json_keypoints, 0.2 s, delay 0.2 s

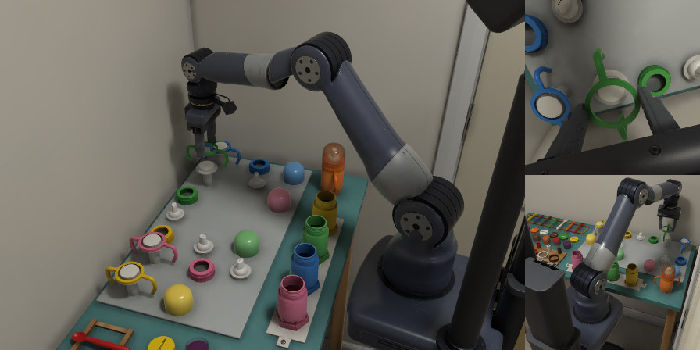R 642 -103 134, 1 0 -100, -14 99 0, 59. Base. Camera -20 899 883, 37 -73 -58, -90 -44 -1
{"arm": {"points": [641.0, -103.3, 254.1, 647.5, -141.9, 134.0, 636.2, -63.7, 134.3]}, "base": [0.0, 0.0, 0.000]}

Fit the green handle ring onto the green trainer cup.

{"arm": {"points": [560.4, -73.6, 286.8, 567.1, -110.0, 166.7, 555.6, -36.4, 166.9]}, "base": [0.0, 0.2, 0.000]}
